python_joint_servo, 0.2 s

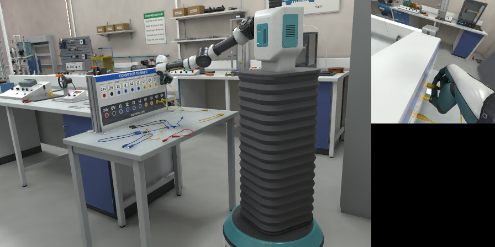R joints 40 49 30 -8 -79 126, 314 -809 985, 20 -37 -91, -87 -49 0, 0, tips 13 38 105, 18 57 108, 6 45 63, -10 43 56, -22 42 51. Torso joints 432. Base. Camera 1068 1292 1256, -39 -89 -25, -91 41 -6
arm.servo_j([0.696, 0.848, 0.517, -0.148, -1.371, 2.194])
arm.gripper.move(0.000)
arm.move_thumb(0.013, 0.038, 0.105)
arm.move_index(0.018, 0.057, 0.108)
arm.move_middle(0.006, 0.045, 0.063)
arm.move_ring(-0.010, 0.043, 0.056)
arm.move_little(-0.022, 0.042, 0.051)
torso.move(0.432)
base.move(0.000, 0.000, 0.000)

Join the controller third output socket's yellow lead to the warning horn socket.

arm.servo_j([0.719, 0.849, 0.485, -0.163, -1.343, 2.185])
arm.move_thumb(0.021, 0.062, 0.087)
arm.move_index(0.025, 0.033, 0.087)
arm.move_middle(0.006, 0.045, 0.062)
arm.move_little(-0.022, 0.042, 0.052)
